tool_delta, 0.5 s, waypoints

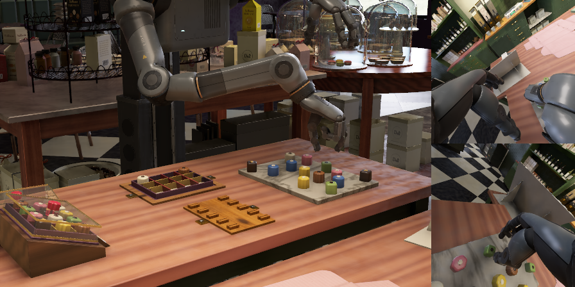R 272 427 1506, 1 100 0, 96 -1 -27, 19, tips 17 22 124, 26 70 125, 6 44 75, -13 40 66. L 274 178 1582, 0 100 0, -72 0 70, 96, tips 17 13 122, 29 -106 123, 6 -107 125, -18 -107 121. Camera 506, 0 27 96, 100 1 0

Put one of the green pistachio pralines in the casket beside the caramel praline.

R500499529500500500500t500502500i500498500m500500500r500500500 L501501500500500500500
